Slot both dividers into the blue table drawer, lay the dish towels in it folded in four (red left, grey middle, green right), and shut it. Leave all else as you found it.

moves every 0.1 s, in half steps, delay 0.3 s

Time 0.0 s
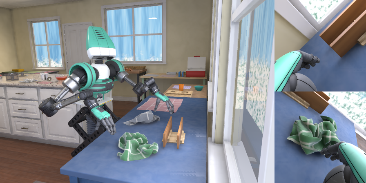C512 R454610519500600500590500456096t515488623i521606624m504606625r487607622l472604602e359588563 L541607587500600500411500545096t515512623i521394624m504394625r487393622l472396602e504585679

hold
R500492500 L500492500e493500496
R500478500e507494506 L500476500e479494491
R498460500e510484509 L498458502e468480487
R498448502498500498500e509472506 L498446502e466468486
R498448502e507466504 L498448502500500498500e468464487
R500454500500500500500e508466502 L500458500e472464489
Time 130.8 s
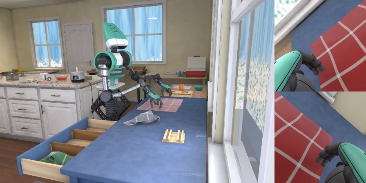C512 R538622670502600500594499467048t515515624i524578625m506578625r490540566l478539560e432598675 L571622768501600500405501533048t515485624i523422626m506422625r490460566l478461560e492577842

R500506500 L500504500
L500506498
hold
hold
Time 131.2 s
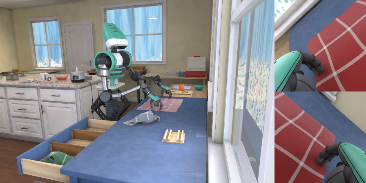C512 R538625671502600500594498467048t515515624i524578625m506578625r490540566l478539560e431599676 L571625767502600500405502533048t515485624i523422626m506422625r490460566l478461560e491578841

hold
R500504500t501501501m500501501
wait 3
R500506500t500505500i500496500m500495500 Lt501495500i500505499m500504500
Rt500506500i500495500 Li500505500
Rm500494499 Li500505500m500504500
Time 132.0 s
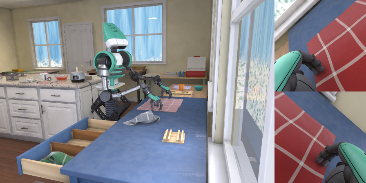C512 R538625671502600500594498467048t515515625i524578625m506578626r490540566l478539560e431599676 L571625767501600500406501533048t514485624i523422626m506422625r490460566l478461560e492578840

Ri500495500m500494499 Lt501495500i500504500m500504500
Rt500506499i500495500m500495500 Li500505500m500504500
Ri500495500m500496500 Lt500495500i500505500m500504500
Rt500506499i500495500m500496500 Li500504500m500504500
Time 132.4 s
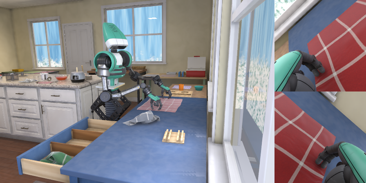C512 R537625671502600500594498467041t515518625i524574625m506573625r490540566l478539560e431599676 L571625767501600500406501533042t515483624i523427625m506426625r490460566l478461560e492578840

Rt501505500i500495500m500495500 Lt500495500i500505500m500504500
Ri500495500 Lt501495500i500505500m500504500
Rt500505500i500495500m500495500 Lt501494500i500505500m500504500
Rt500505500i500495500m500495500 Lt501494500i500505500m500504500
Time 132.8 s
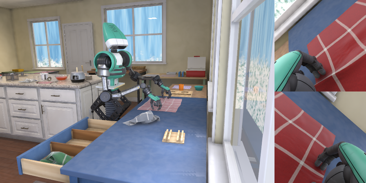C512 R537625671502600500594498467031t515521624i524568625m506567625r490540566l478539560e431599676 L571625767501600500406501533035t514481624i523432625m506431625r490460566l478461560e492578840

Rt500506500i500495500m500495500 Lt501494500i500505500m500504500
Rt500506500i500495500m500495500 Lt501494500i500505500m500504501
Rt500506500i500495500m500495500 Lt500493500i500506500m500504501
Rt500507500i500495500m500495500 Lt500493500i500506500m500505500
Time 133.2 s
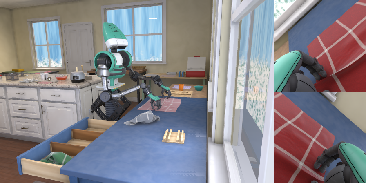C512 R537625671502600500594498467022t515524625i524561625m506561625r490540566l478539560e431599676 L571625767501600500406501533026t515477625i524438626m506436625r490460566l478461560e492578840

Rt500507500i500495500m500495500 Lt500493500i500506500m500506500
Rt500507500i500494500m500495500 Lt500493500i500506500m500506500
Rt500507500i500494500m500495500 Lt501492499i500506499m500505499
Rt500507500i499494499m500494500 Lt501492499i500507498m500506499
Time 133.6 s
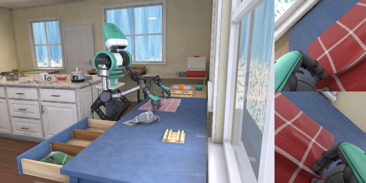C512 R537625671502600500594498467011t515530625i524555626m506556625r490540566l478539560e431599676 L571625767502600499406502533014t514472625i524444626m506441626r490460566l478461560e492578840

Ri499495498m500494499 Lt501492499m500505500
Rt502517495i497492497m499493496r500500499l501500499 Lt500497499
Rt504532486i494484493m498486491r500500497l501500497 Lt500498499m500505500
Rt506544476i492478489m497481487 Lt500491498i498501500m500503499l501500499
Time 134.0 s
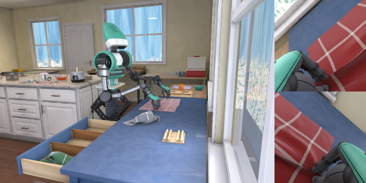C512 R538624671502600500594498467002t515534626i525551626m507551626r490540566l478539560e431599676 L571625767502600499406502533002t515466625i524451625m506447625r490460566l478461560e491578840

Rr500500497 Lt502476492i497508497m499509495r500500498l501500498
Ri490482491r500500497l501500497 Lt504462483i495515493m498514490r500500497l501500497
Ri491481490 L500508502t506457477i494519490m498518488
Rr500500497 Lr500500497l501500497
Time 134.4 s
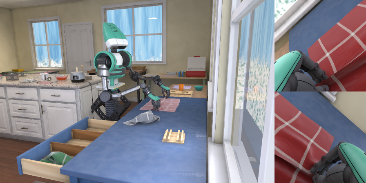C512 R538625671502600500594498467000t515537625i526548625m506550625r490540564l479539557e431599676 L571625767502600499406502533001t515466625i524451625m506450626r490460566l479461560e491578840

Rr500500497l500500498 Li495520489r500500497
Rl500500498 Ll501500498
Rr500501497l500500498 Lm498518488r500500497l500500498
Rl500501498 Li494521490l500500498
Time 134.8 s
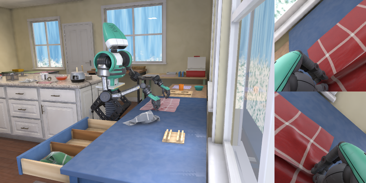C512 R538625671502600500594498467000t515538625i525548625m506550625r490540560l479539555e431599676 L571625767502600499406502533000t515464625i524450626m506450625r490460562l479461556e491578841

R500498500 L500500502r500499497l500500498
R500478500r500501499 L500480502l500499498
R500458500l500501499 L502460502i494521489r500499498
R500444500r499501499 L500444502m498518488r500499498
R494438501r499501499 L491436502l500499499
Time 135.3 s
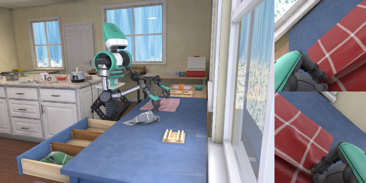C512 R537624671502600500594498467000t515538625i525548625m506550625r490541557l479540552e431599676 L571625767502600499406502533000t515464625i523450626m506451625r490460559l479461553e491578841

R485430505500498502500r499501499l500501500 L485428505r499499499
R477420509r500502499 L476422507r499498499l500499499
R471414512 L469414509
R467412511502500502500r500501500 L465410510502500502500
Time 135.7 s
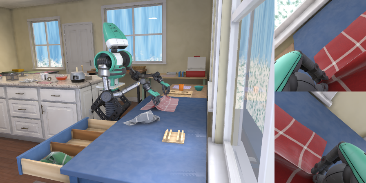C512 R537614671502600500594498467000t515538625i525548625m506550625r490542556l478541551e434598675 L570614768502600499405502533000t515464625i524450626m506451625r490459556l478459552e493576843

R466410513501500504500 L465408510
R475426511e536486475 L473426508502500502500
R493468505e520486468 L491468502
R514510493e505492477 L513508495
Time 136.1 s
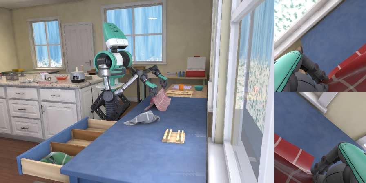C512 R531596673501600500595499467000t515538625i525548625m506550625r490543556l478542551e438597673 L564597769502600500405502533000t515464625i524450626m506451625r490457556l478458551e495570847

R534540487 L536538488500500502500
R549554482 L549552482
R558558480 L558558478
R563556477 L563556477500500500500
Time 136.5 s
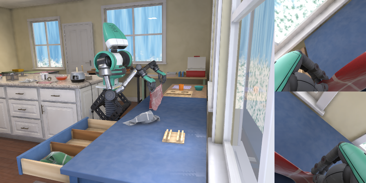C512 R530589673500600500594500467000t515538625i525548625m506550625r490543556l478542551e443595668 L563590770501600500405500533000t515464625i524450626m506451625r490457556l478458551e497569846

R561552477 L562552479
R558550478 L558548478
R556548480 L556546478
R556548480 L556548480
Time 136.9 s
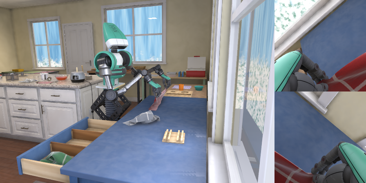C512 R541600670499600500595501468000t515538625i525548625m506550625r490543556l478542551e445595669 L574600766499600500405499533000t515464625i524450626m506451625r490457556l478458551e501573840

R558548480 L556548480
R558546480e534484493 L558548480
R558546480e534478479 L558548480
R552544479e533478483 L552544481
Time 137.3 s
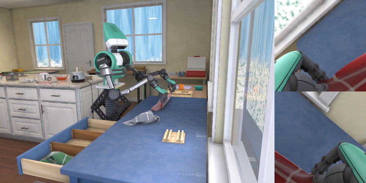C512 R553610665499600500595501468000t515538625i525548625m506550625r490543556l478542551e451593669 L586610762499600500406499533000t515464625i524450626m506451625r490457556l478458551e505577830

R540536485 L540534485
R527524490 L529522490
R513510497 L513512497
R504502501
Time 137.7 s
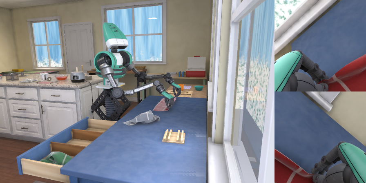C512 R565620661499600500595501468000t515538625i525548625m506550625r490543556l478542551e458589667 L598620758499600500406499533000t515464625i524450626m506451625r490457556l478458551e510578820

hold
hold
hold
R500498498 L502498500
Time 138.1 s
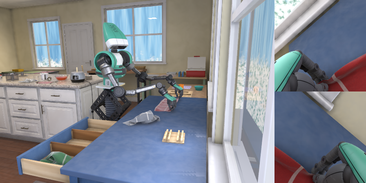C512 R569623660499600500595501468000t515538625i525548625m506550625r490543556l478542551e461588667 L602623756500600500406500533000t515464625i524450626m506451625r490457556l478458551e512578817

R502496498t504530485i495490495m499490493r500499501l501499501 L502496500t504468485i496513494m499511493r500501502l500500501
R502494498t501499498i501513502m500515500r500498503l501498503 L502494498t501493497i500493500m500491499r501503503l501503503
R502494500t500470500i500537501m500531501r500496507l501497506 L502494498t500517500i501478501m501475500r500502508l501502505
R502494498t499463500i501536500m498538501r500498508l501498507 L502494498t500523500i501476500m501477500r500501505l501502507
R502492498i499526499m498528500l500499505 L502494498t500525501i500481499m501478501r500500504
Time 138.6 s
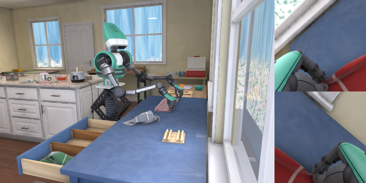C512 R569623660499600500595500467000t515538625i524549625m507550625r490543556l478542551e461588667 L602623756500600500405500533000t515464625i523450626m506450625r490457556l478458551e512578817

R500486500t500486499i499513498r500501503 L500488500t500512500i500489499m500490501r500500502
R500476500r500500502l500500501 L500476500t500503500r500500502l500500502
R498454502r500500501 L498450502r500500502
R497434505500498500500i500501500 L493432503500502500500t500499500m500501500r500500502
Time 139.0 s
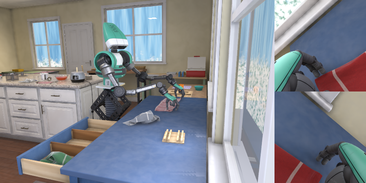C512 R569622660499600500595501467064t515506625i524585626m507586626r490540564l479539558e462587667 L603622756500600500405500533041t515482624i523427626m507426625r490459563l479461558e513577816

R496438516500488500500 L486436509500506500500
R498456526502478500500 L478452516500510502500
R500476535502470500500 L472470522500512502500
R501490541500466500500 L470484522500514500500
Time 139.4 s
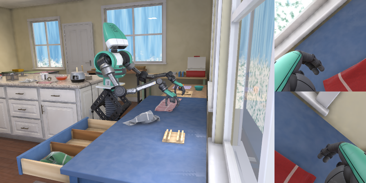C512 R569613660500600500595500468072t515503624i524591625m506590625r490540566l479539559e463586666 L602612756500600500406500533049t515485624i524422625m506421626r490460565l478461560e514575818

R500498543500464500500 L470490524500516500500
R503500542502464498500 L468490523500516500500
R503500542502464498500 L468490523500516502500e484486544
R500500543500464500500 L468490523500516502500
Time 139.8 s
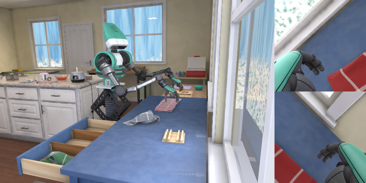C512 R569607667499600500599501488072t515503624i524590625m506590625r490540566l479539559e464585665 L597605760500600500409500541048t515485624i524422625m507422626r490460566l478461560e512574825

R500500543500462500500 L470490524500516500500
R503498542502464498500 L470490524500516500500
R501500541502464498500 L470490524500516502500
R501500541500464498500 L468492523500516502500
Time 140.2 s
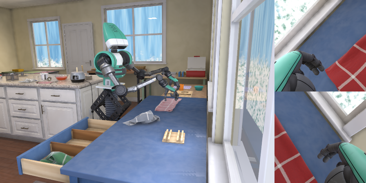C512 R569607676500600500599500515072t515503624i524590625m506590625r490540566l479539559e465584665 L590603765500600500414500552048t515485624i524422625m507422626r490460566l478461560e508572834

R502498544502464498500 L468492525500516500500
R502498544502464500500e519484496 L468490525500516500500
R500498543500464500500e519478488 L470490524500516502500
R501500541500464498500e520478492 L470492524500516502500
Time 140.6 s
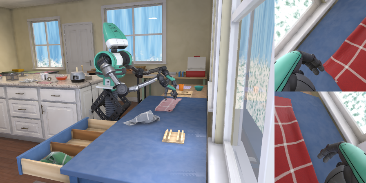C512 R569607686501600500590499544072t515503624i524590625m506590625r490540566l479539559e469582665 L582601771500600500422500562048t515485624i524422625m507422626r490460566l478461560e502567844

R503500542502464498500e523478497 L468490523500516500500
R500500543502464500500e525476498 L468490523500516500500
R500498543502464500500e528478504 L468492525500516502500
R503498542502464498500 L470492526500516502500
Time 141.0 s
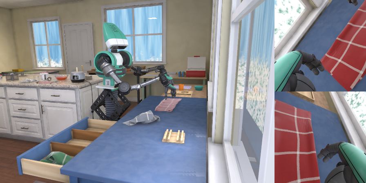C512 R570607695501600500577499564072t515503624i524590625m506590625r490540566l479539559e472579664 L576599775500600500429500570048t515485624i524422625m507422626r490460566l478461560e498564849

R503500542502464498500 L468492523500516500500
R501500541500464500500 L470490524500516500500
R499508539500466500500 L470490522502516502500
R500518535500470498500 L473492519500514502500
